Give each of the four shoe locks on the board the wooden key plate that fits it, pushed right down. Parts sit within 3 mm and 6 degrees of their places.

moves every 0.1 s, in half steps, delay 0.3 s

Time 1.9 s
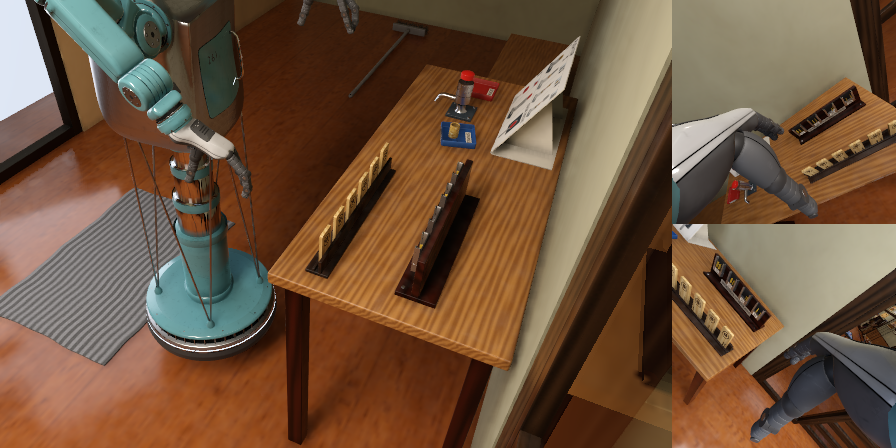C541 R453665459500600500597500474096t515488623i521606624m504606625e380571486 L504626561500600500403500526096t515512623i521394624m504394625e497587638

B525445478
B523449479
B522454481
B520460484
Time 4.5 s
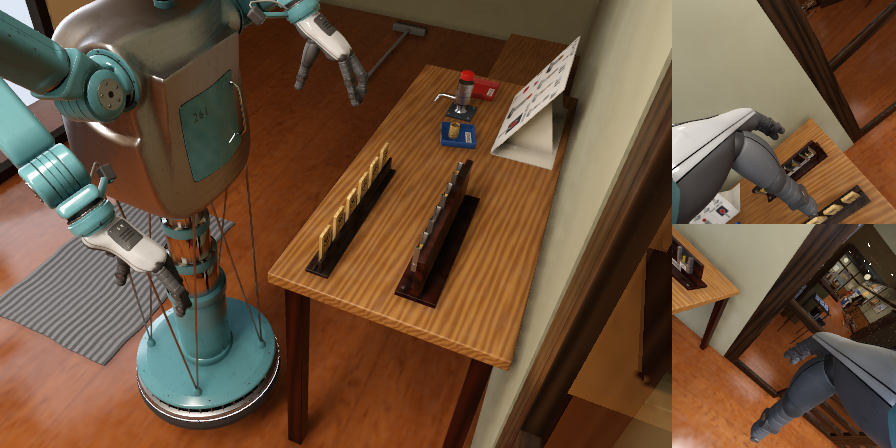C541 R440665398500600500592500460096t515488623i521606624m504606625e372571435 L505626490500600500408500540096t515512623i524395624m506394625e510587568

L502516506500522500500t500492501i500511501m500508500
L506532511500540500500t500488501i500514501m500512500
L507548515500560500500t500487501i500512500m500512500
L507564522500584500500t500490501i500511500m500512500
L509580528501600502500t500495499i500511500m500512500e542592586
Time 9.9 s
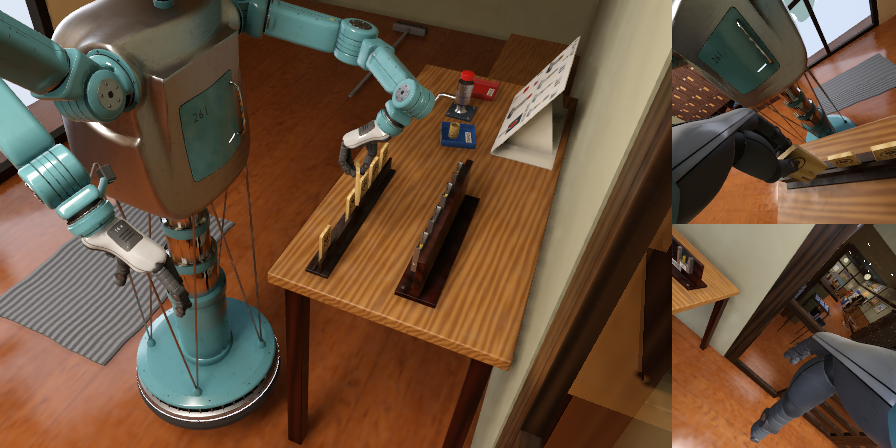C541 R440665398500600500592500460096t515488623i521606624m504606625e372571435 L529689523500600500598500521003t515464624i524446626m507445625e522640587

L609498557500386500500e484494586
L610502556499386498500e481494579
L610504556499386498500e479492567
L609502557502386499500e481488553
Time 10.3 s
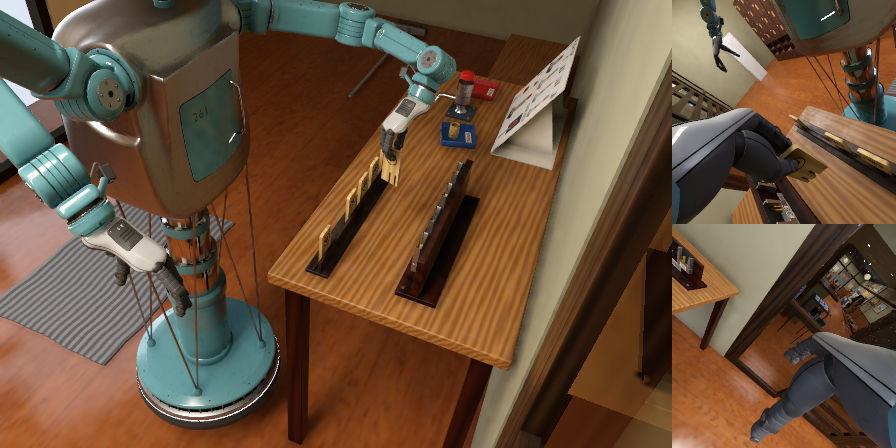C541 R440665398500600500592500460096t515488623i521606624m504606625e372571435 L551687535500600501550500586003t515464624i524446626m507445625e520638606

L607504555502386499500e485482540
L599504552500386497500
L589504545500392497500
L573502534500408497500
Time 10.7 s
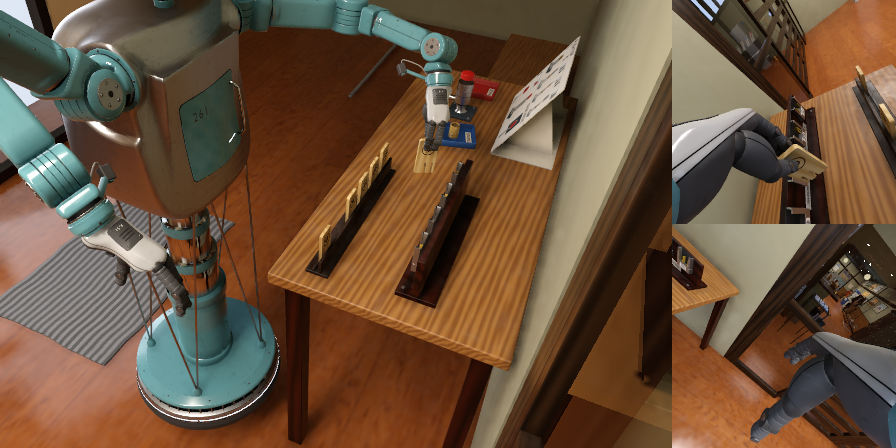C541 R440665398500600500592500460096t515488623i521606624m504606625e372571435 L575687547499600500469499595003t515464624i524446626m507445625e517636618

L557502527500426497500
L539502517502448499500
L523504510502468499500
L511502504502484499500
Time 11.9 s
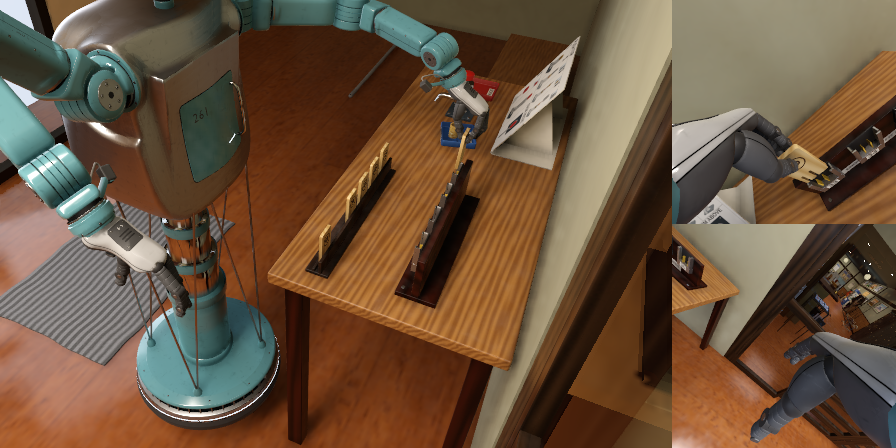C541 R440665398500600500592500460096t515488623i521606624m504606625e372571435 L594689557503600500408503540003t515464624i524446626m507445625e518634616

L500514500
L500514500
L500512500
hold
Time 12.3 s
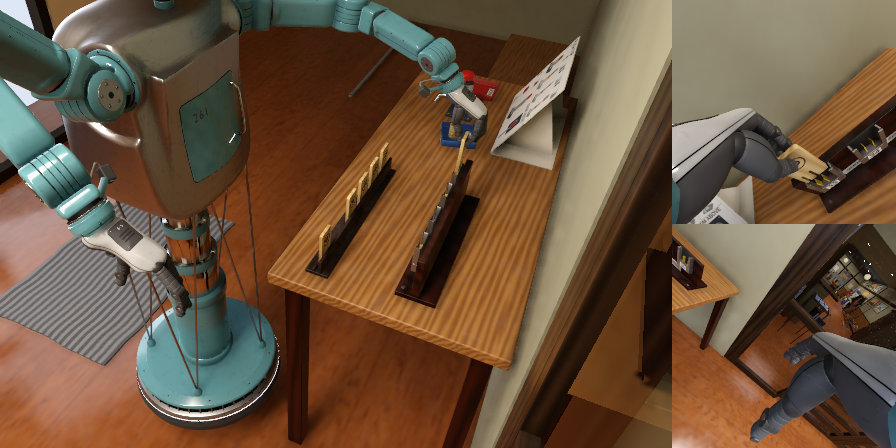C541 R440665398500600500592500460096t515488623i521606624m504606625e372571435 L594692557504600500408503540003t515464624i524446626m507445625e518635616

hold
L500506500t502485495i499508497m499508496
L500508500t503475490i497513495m499512494
L498510501t505467484i496517493m498516491
L498512501t505466484
L498516501t505466483i496517492m497516491
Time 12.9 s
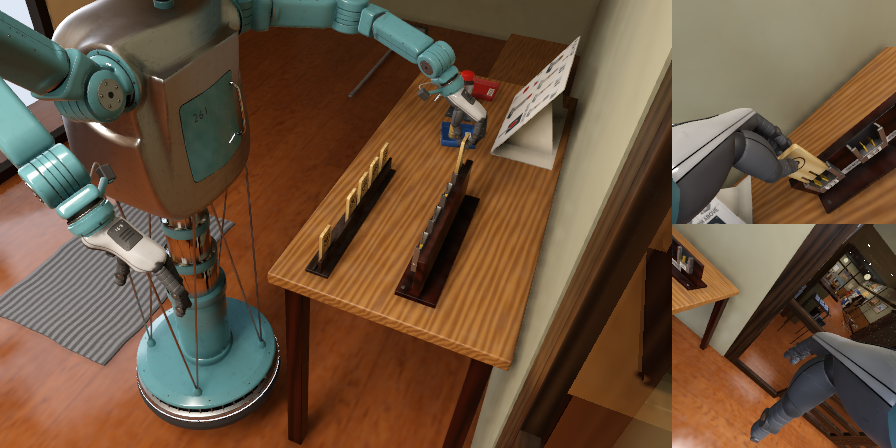C541 R440665398500600500592500460096t515488623i521606624m504606625e372571435 L594693557504600500408504540002t515463624i524446626m507446625e518635616

L500520500
L500526503i495516492
L500532503
L498538501
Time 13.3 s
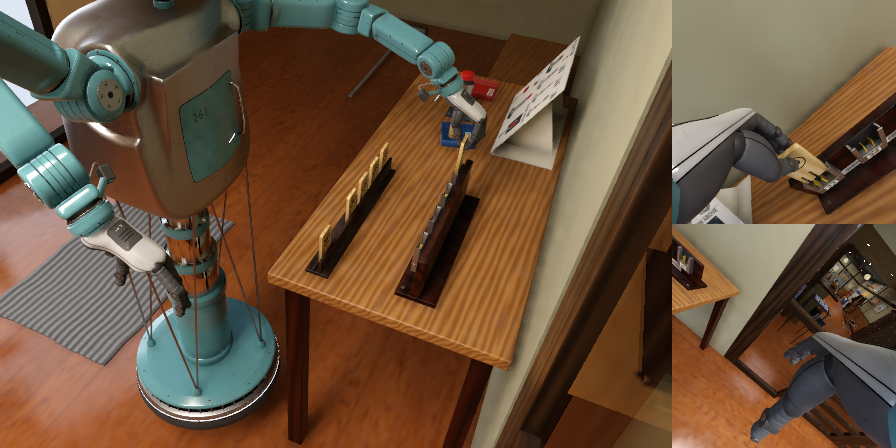C541 R440665398500600500592500460096t515488623i521606624m504606625e372571435 L594693556504600499408504539001t516463624i527447626m508446625e518636616

L498542501
L498546501e499510493
L498548501
L498546501
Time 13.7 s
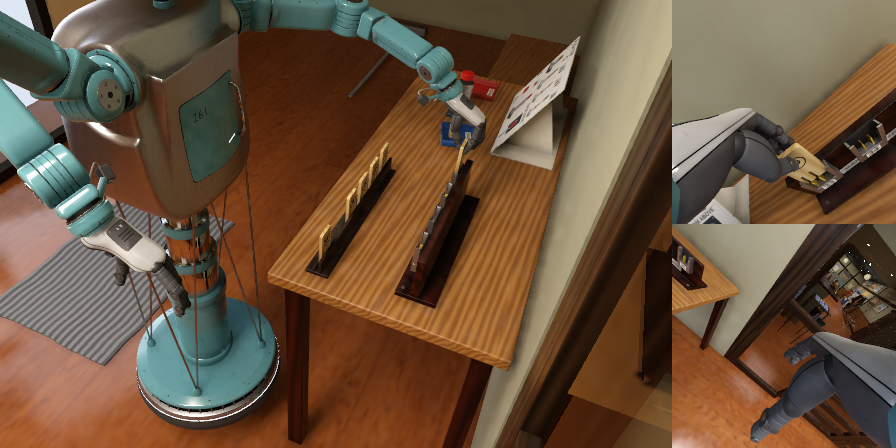C541 R440665398500600500592500460096t515488623i521606624m504606625e372571435 L594698557504600500408504539001t516463624i528447625m508446625e518638615

L498548501
L498544501
L497538500
L497536500
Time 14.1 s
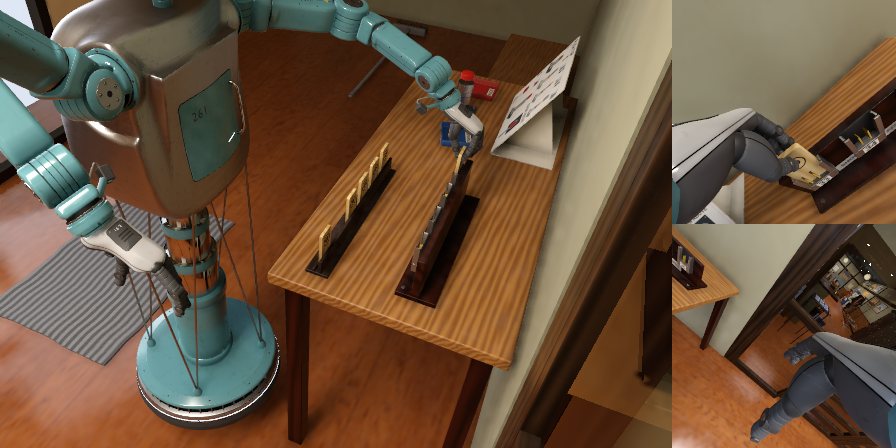C541 R440665398500600500592500460096t515488623i521606624m504606625e372570434 L594704557504600499408504539001t516463624i528447625m508446625e518639614

hold
hold
hold
L496518501t502481493i495507497m498507497
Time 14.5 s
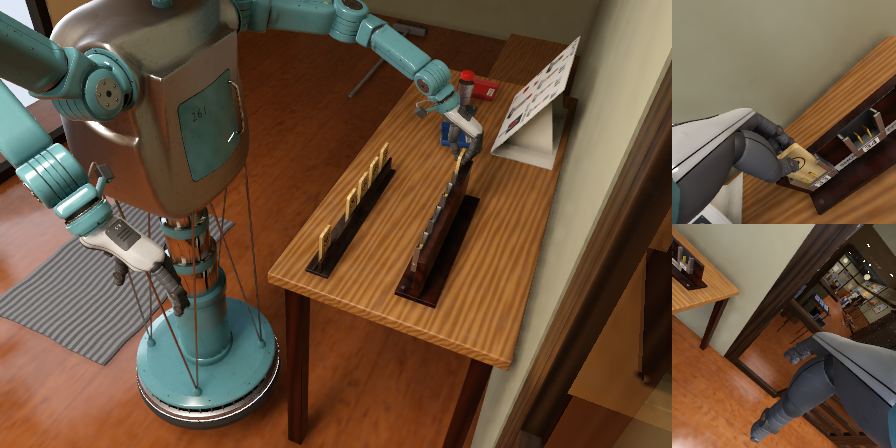C541 R440665398500600500592500460096t515488623i521606624m504606625e372570434 L595704557505600499408505539001t516464624i528448625m508448624e518640614

L496504501t501500500i500500501m500501500
L498496501t500501500i500499500m500499500
L498488501t500501500i501499500m501499500
L492466503t500501500i501498499m500498500
L486448508t500502499i501498499m500498499
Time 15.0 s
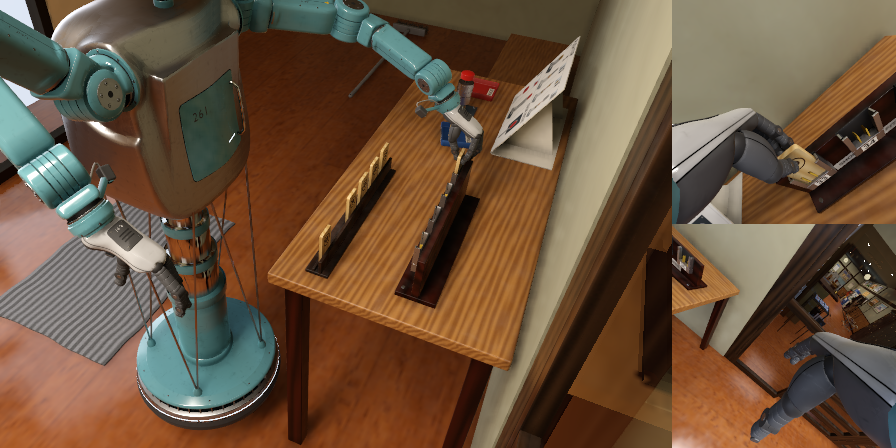C541 R441665398500600500592500460096t515488623i521606624m504606625e372570435 L594704557504600500408503540005t516466625i528447626m508446624e518640614

L469452522t500507499i500488500m500491499
L452466536t500507500i497486500m499488500
L432482549500500503500t500505500i498490500m499490501e463482572
L416496558i497497500m499496501e450482582
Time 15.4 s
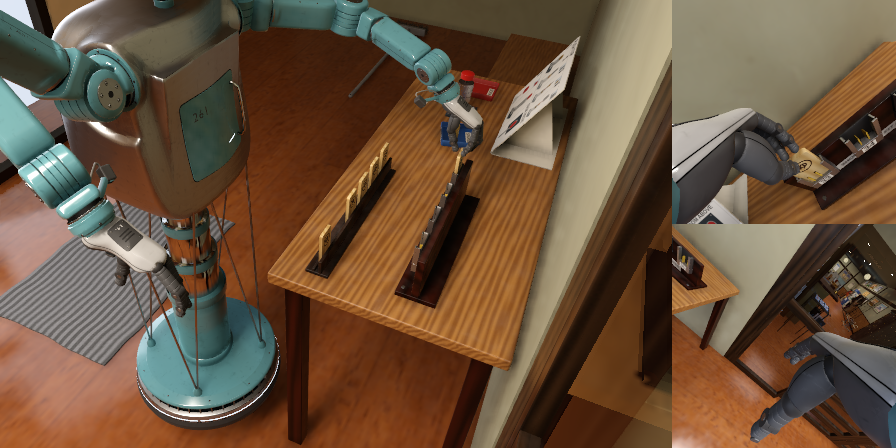C541 R440665398500600500592500460096t515488623i521606624m504606625e372570435 L591696559504600500408504540011t516469624i529443625m508443624e516636620

L408510565500502503500i497501500
L407524566501502504500
L405542567
L408556565
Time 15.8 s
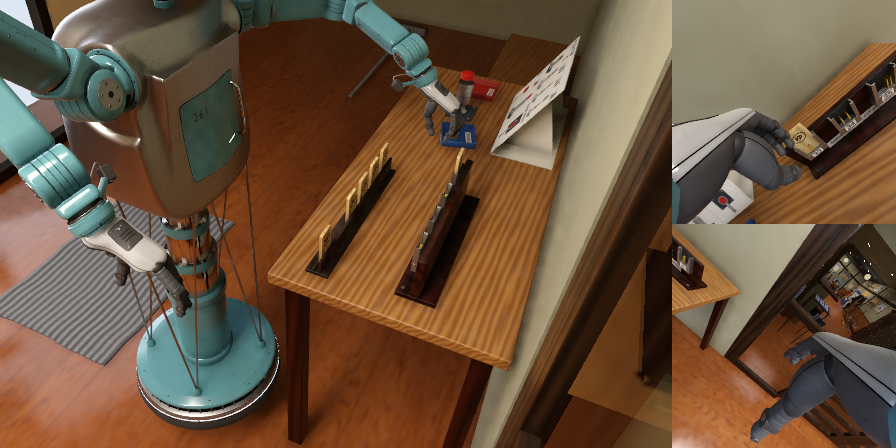C541 R440665398500600500592500460096t515488623i521606624m504606625e372571435 L572695572503600500408503540025t516473624i525433625m507433625e506633637

L418562557500500503500m499500500
L430562547
L452548533500502503500
L470530521
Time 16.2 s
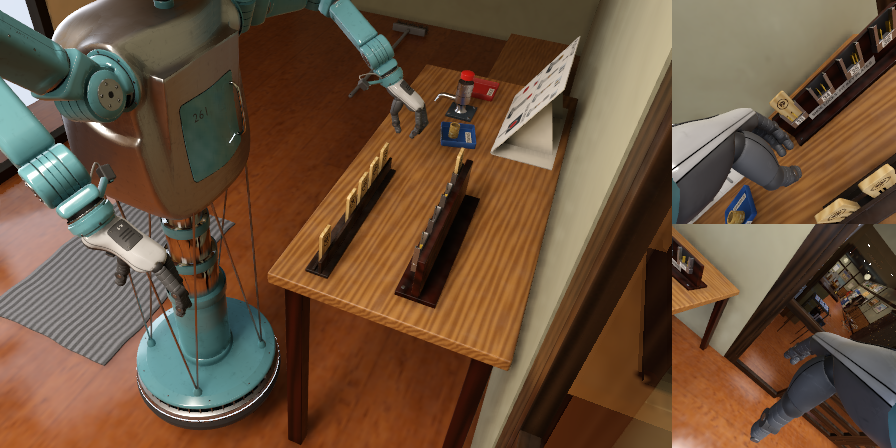C541 R440665398500600500592500460096t515488623i521606624m504606625e372571435 L555704584502600500408502540025t516474624i524433625m507433625e492632650

L486514508
hold
hold
hold
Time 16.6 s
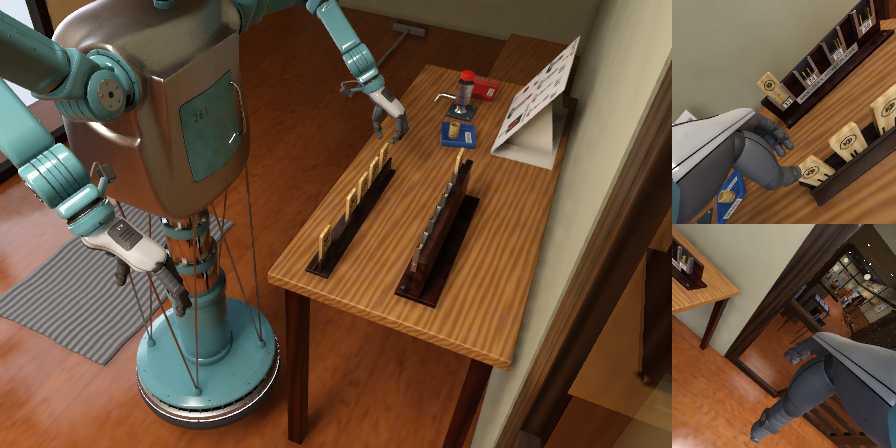C541 R440665398500600500592500460096t515488623i521606624m504606625e372571435 L548711589501600500409501541025t516474624i524433625m506433625e487632653

L501514502t500498500i500502500m500502500
L501528502t500496500i500504500m500504500
L500540500i500504500
L500544500t499496500i500505500m500504500
L499538498t499497500i500505500m500504500
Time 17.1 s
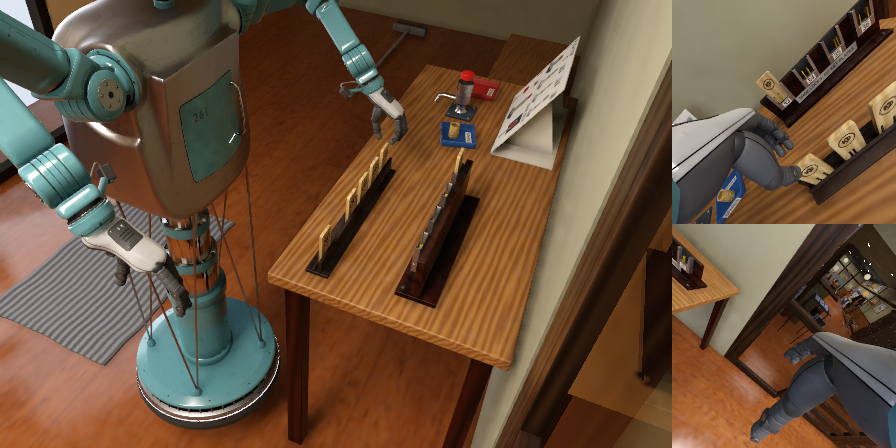C541 R440665398500600500592500460096t515488623i521606624m504606625e372571435 L548713589501600500409500541023t516473624i524434625m506434625e488633652

L501524502t500497500i500505500m500504500
L500512500t500497500i500505500m500504500
Lt500496500i500505500m500504500
Li500505500m500504500
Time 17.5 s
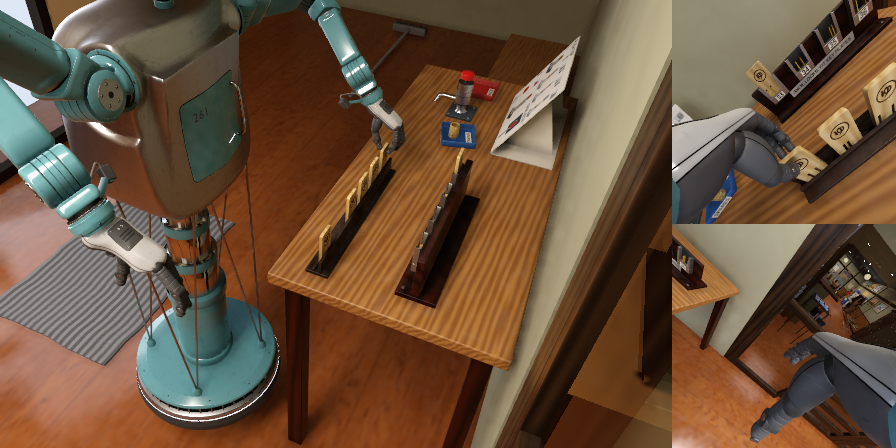C541 R440665398500600500592500460096t515488623i521606624m504606625e372571435 L548722589500600500409500541013t515468624i524440625m506439625e490635650

Lt500496500i500505500m500504500
Lt500501500i499500500m500504500
Lt500499500i499502500m501500500
Lt501494498i499503498m500501499
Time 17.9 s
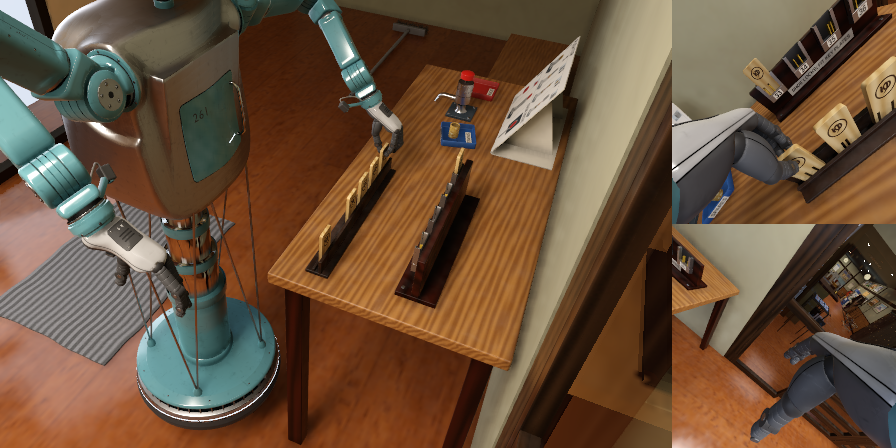C541 R440665398500600500592500460096t515488623i521606624m504606625e372571435 L548722589500600500409500541006t515465624i524445626m506444625e490636650

L500492500t501489497i499506498m500502498
L500480500t501487496i499506497m499504497
L500460500t501489497m500504498
L502440499i498507498
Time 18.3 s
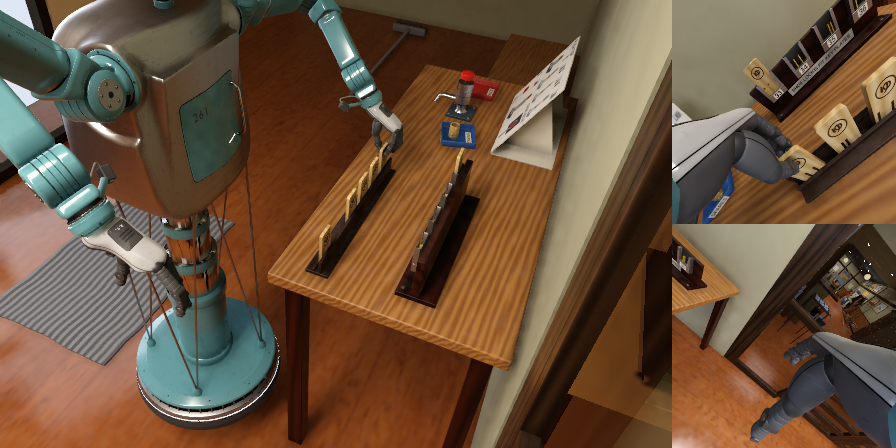C541 R440665398500600500592500460096t515488623i521606624m504606625e372571435 L548722589500600500409500541005t515465624i524446626m506445625e490635650

L505424493
L509412483m499505498
L520410467
L532412450
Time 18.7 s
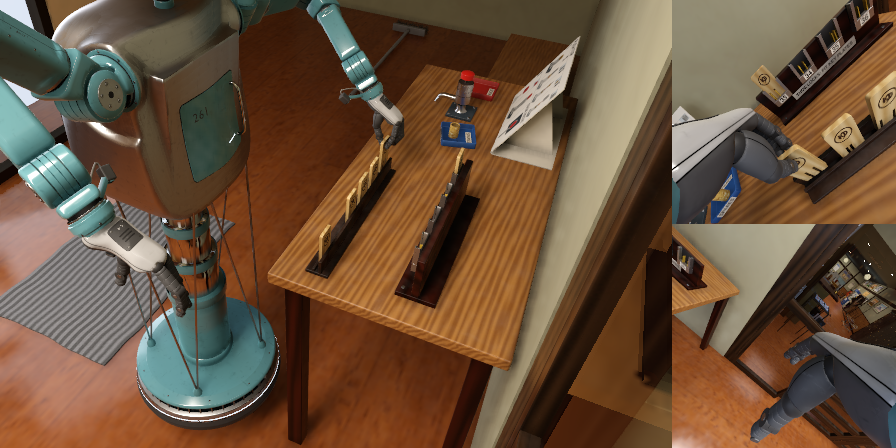C541 R440665398500600500592500460096t515488623i521606624m504606625e372571435 L548712589501600500409501541003t515464624i524446626m507445625e487632653

L545426431501500502500e559500459
L556442415e574500445
L560464405
L560484402
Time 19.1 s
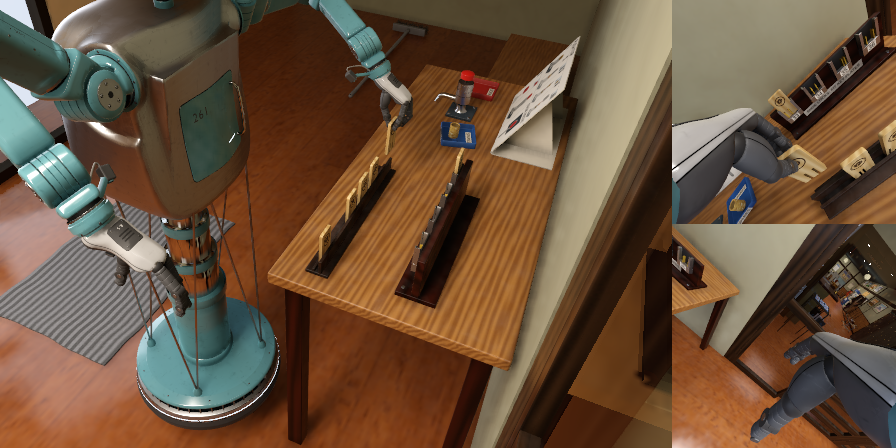C541 R440665398500600500592500460096t515488623i521606624m504606625e372571435 L553694581500600500409500541003t515464624i523446626m506445625e493630649

L561494403
L561500403
L560502405
L558504409e545504406
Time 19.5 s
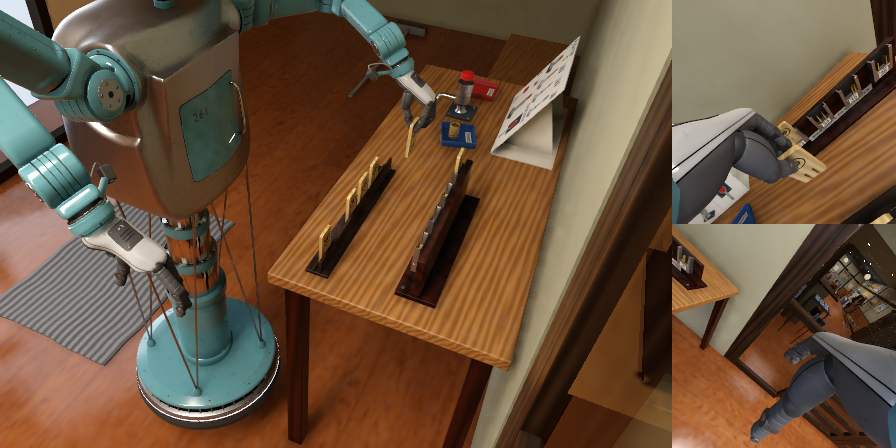C541 R440665398500600500592500460096t515488623i521606624m504606625e372570435 L566687561499600501409499541003t515464624i523446626m506445625e509632632

L551504422e534500414
L540504438499500498500
L527504461
L517504476
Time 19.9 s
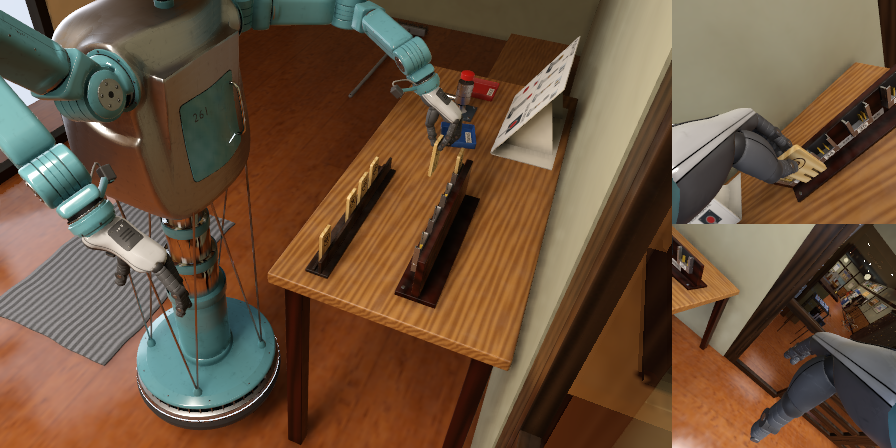C541 R440665398500600500592500460096t515488623i521606624m504606625e372570435 L579688539499600501409499541003t515464624i523446626m506445625e519633612

hold
L502500496
hold
hold
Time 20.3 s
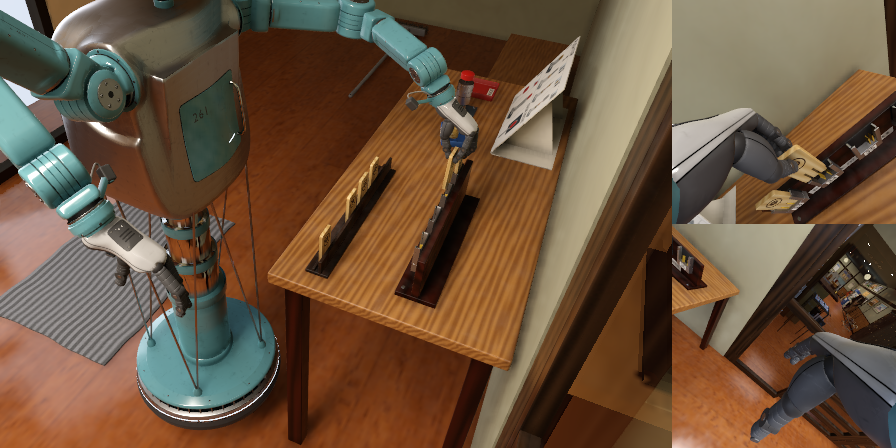C541 R440665398500600500592500460096t515488623i521606624m504606625e372570435 L583688533500600500409499541003t515464624i523446626m506445625e521634604

L501504502496492498500
L503508500494488499500
L502512499496492498500
L502512499
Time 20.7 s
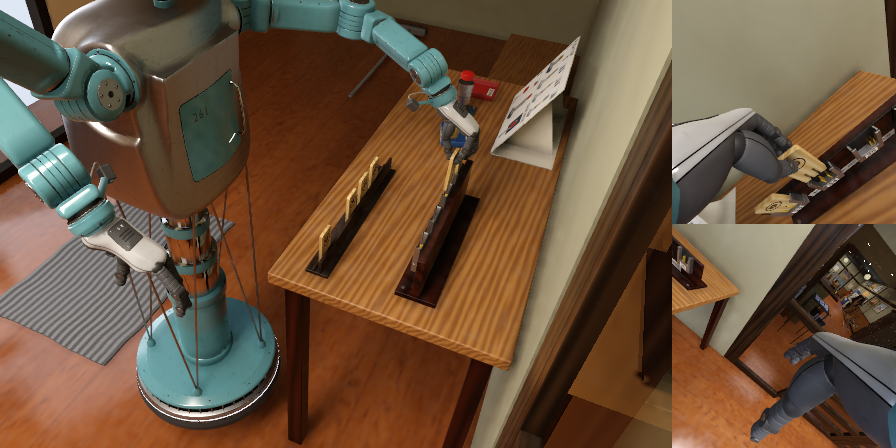C541 R440665398500600500592500460096t515488623i521606624m504606625e372570435 L583689533500600499408501539003t515464624i523446626m506445625e521635605

L500512500500498500500
L500512500
L500514500
L500514500
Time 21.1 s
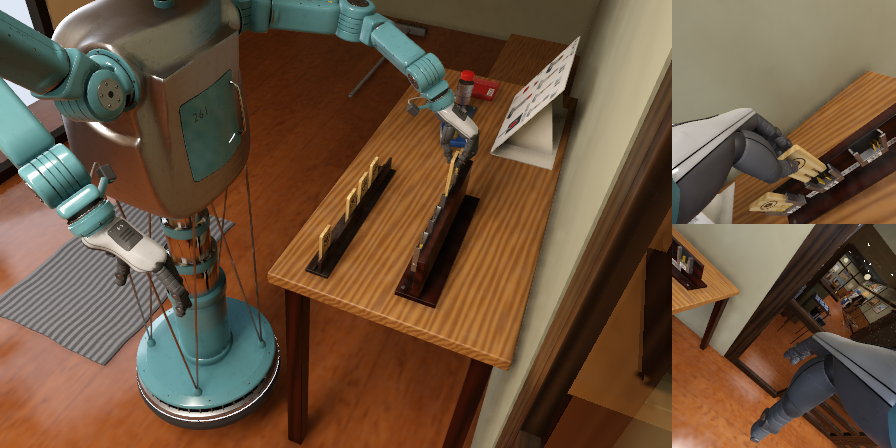C541 R440665398500600500592500460096t515488623i521606624m504606625e372570435 L584691533501600497406502535003t515464624i523446626m506445625e521636604

hold
hold
L498508501t503481493i498510496m500508497
Lt504470486i497515492m499513493
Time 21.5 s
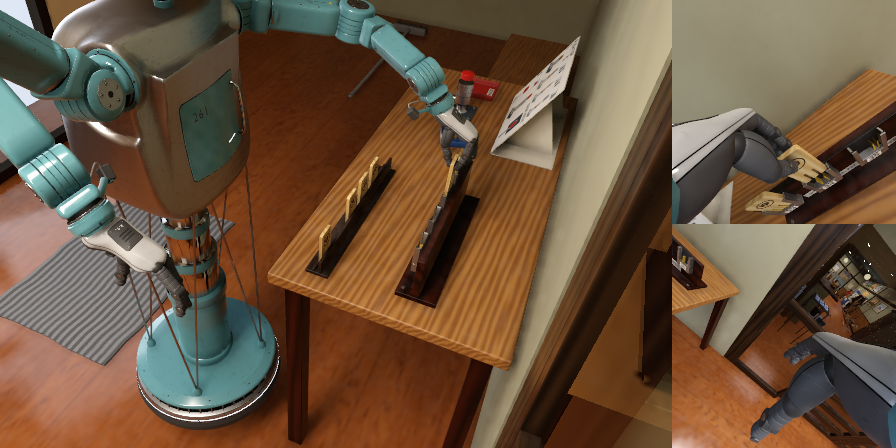C541 R440665398500600500592500460096t515488623i521606624m504606625e372570435 L584693533501600497406502535003t515464624i523447626m506445625e521637604

L498510501t505467484i496517492m499514493
L500514500t505467484i495517492m499515492
L500516500
L500520503
L498526501t505466483
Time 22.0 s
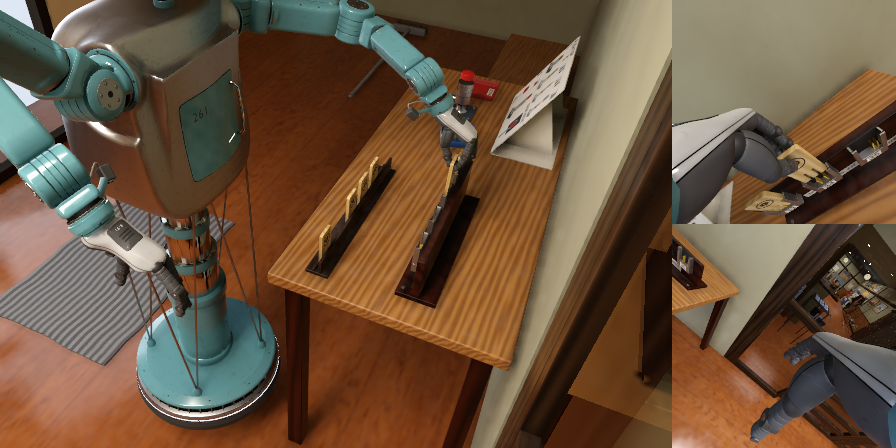C541 R440665398500600500592500460096t515488623i521606624m504606625e372570435 L584693533501600497406502535001t515463624i527448625m505446624e521637604

L498532501
L498540501
L498544501
L497548502i491517491
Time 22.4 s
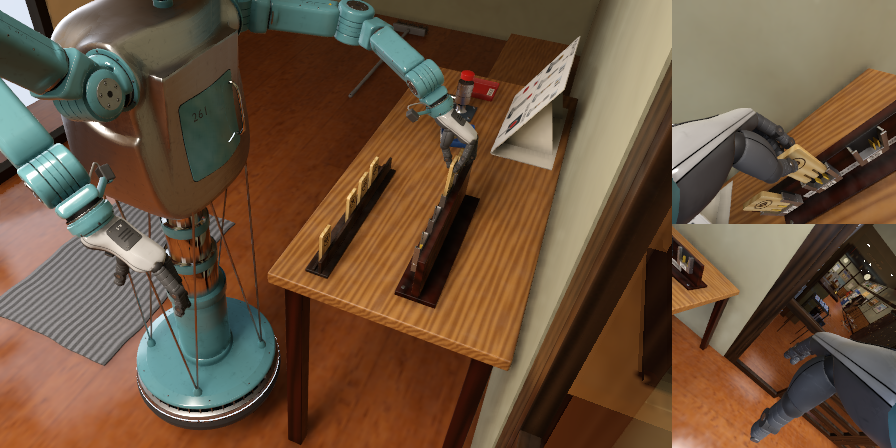C541 R440665398500600500592500460096t515488623i521606624m504606625e372570435 L584695533501600497406502535001t515464624i529448625m506446624e521638604

L497548502501502502500
L498546501
L498544501
L500542503e499510493
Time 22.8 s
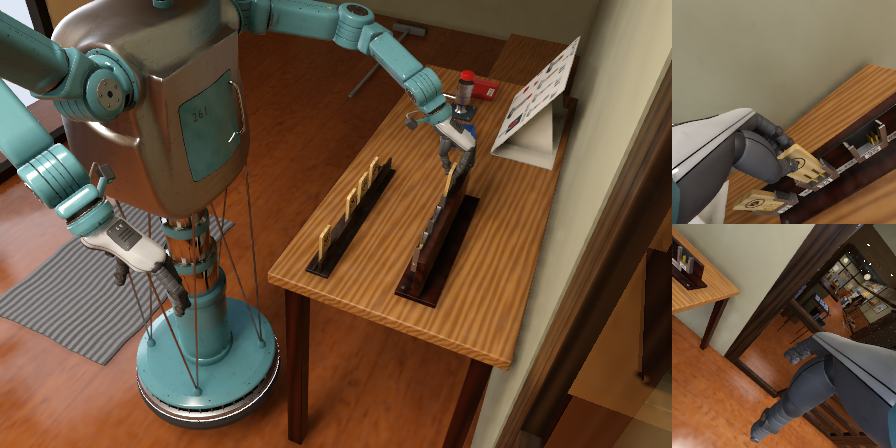C541 R440665398500600500592500460096t515488623i521606624m504606625e372571435 L584701533501600497406502535001t514463624i524447625m506446625e520641603

L500540503
L500532503
hold
hold
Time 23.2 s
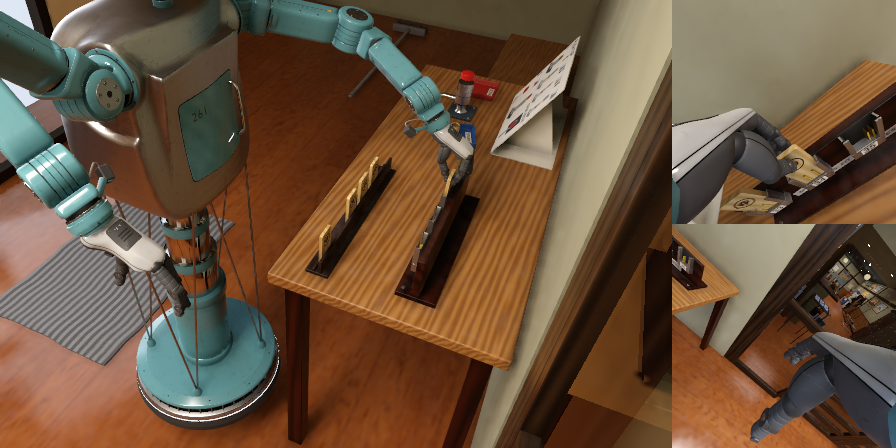C541 R440665398500600500592500460096t515488623i521606624m504606625e372570435 L584704532502600497407503535001t513463624i522447625m506446624e520642602

L500518503t503482494i499509497m500508497
L500504503t500499500i500499500m500500501
L500498503t500501500m500499500
L500488503t500501499i499499499m499499499
L496468501t500501499i500498500m500498499
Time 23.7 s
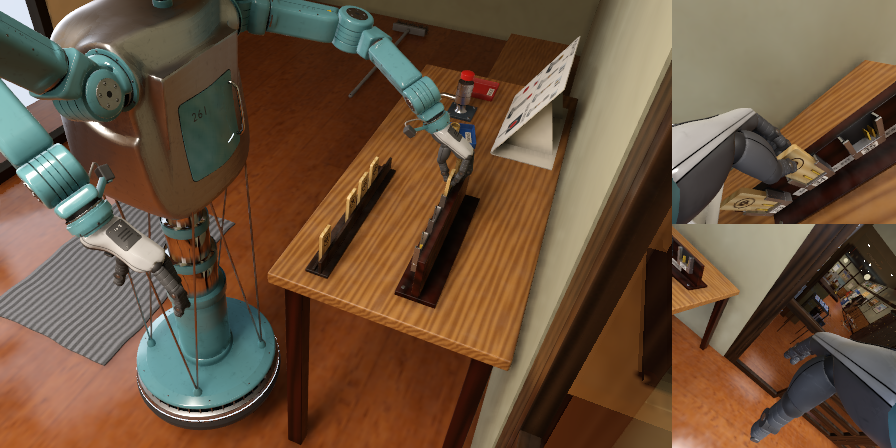C541 R440665398500600500592500460096t515488623i521606624m504606625e372571435 L584704532501600497407502536003t513464624i522447625m506446625e520642602

L489450496t500502500i500498500m500498500
L476452489t501508500i500489500m500491500
L462466481i501488500m500489500
L443482473t501505500i501491500m500492500
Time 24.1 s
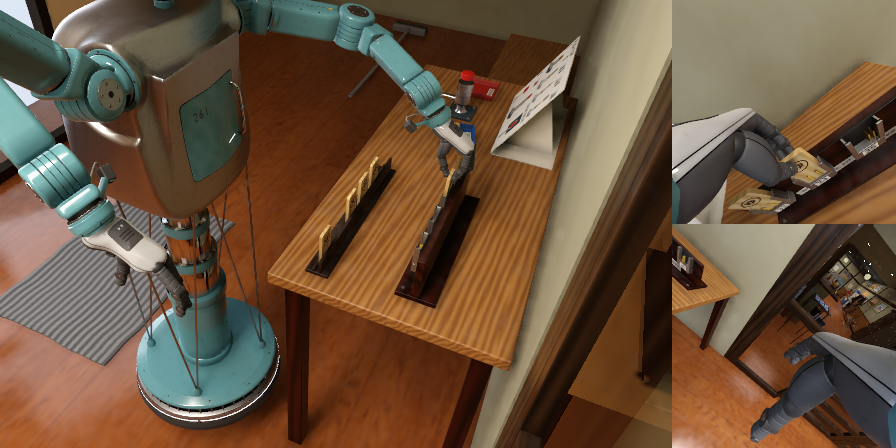C541 R440665398500600500592500460096t515488623i521606624m504606625e372570435 L583698533501600498407502535008t513466624i522444625m506443625e521639604

L427494466501502502500i502496500e501494502
L411500458e502498493
L400502451501502502500i501500500e503502485
L394504449501502502500
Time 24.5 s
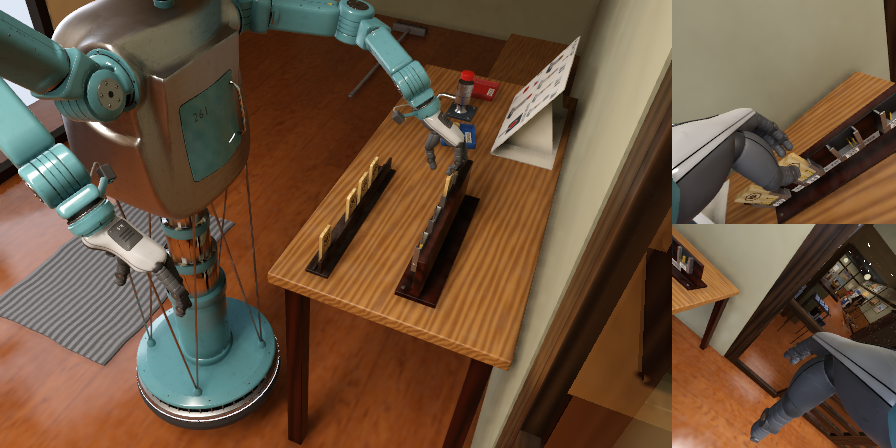C541 R440665398500600500592500460096t515488623i521606624m504606625e372571435 L571694527501600498407501536025t514473624i523433625m506434625e521637605

L392508450
L391518449501504502500t501500500
L391526449
L392536450e499528437
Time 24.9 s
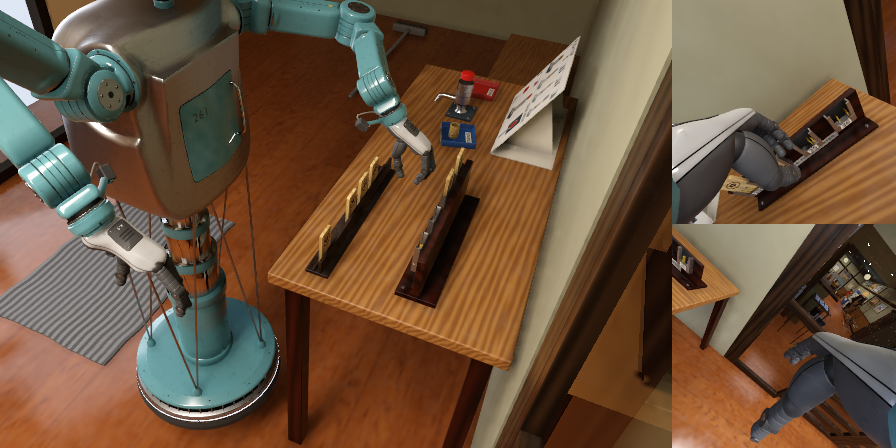C541 R440665398500600500592500460096t515488623i521606624m504606625e372571435 L549694517500600498407501537025t514473624i524433625m506434625e521639600

L395542450502502499500
L402546453
L411546458501502502500
L427540466
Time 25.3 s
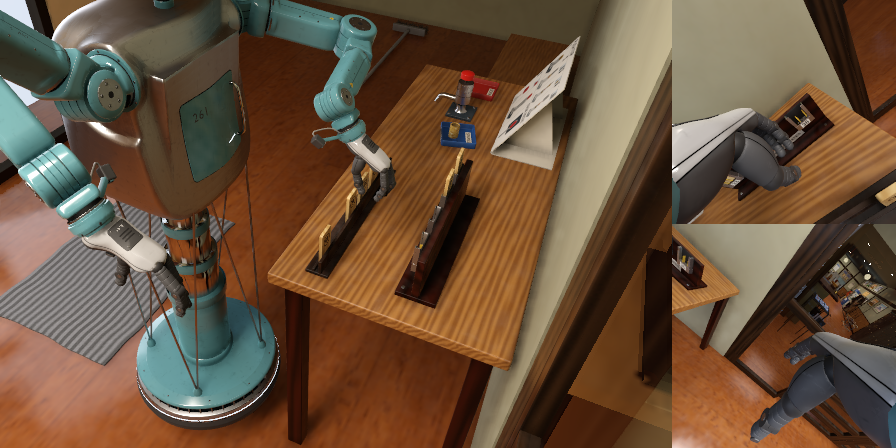C541 R440665398500600500592500460096t515488623i521606624m504606625e372571435 L526701507500600499408501539025t515473624i524433625m506434625e521645588

L443534473500502500500
L462524481500502500500
L479514489e494506482
L492506496
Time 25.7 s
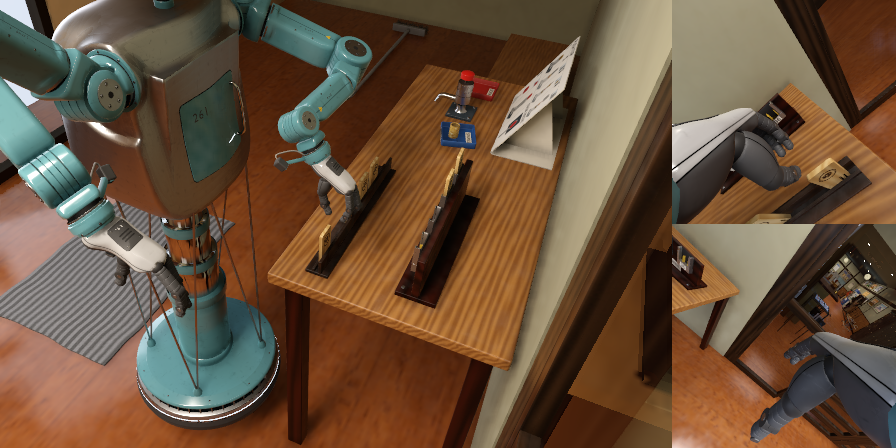C541 R440665398500600500592500460096t515488623i521606624m504606625e372571435 L510710499500600500408500540025t515473624i524433625m506434625e517654576

L497502500
hold
L500500500
L500502500t500499500i500502500m500502500
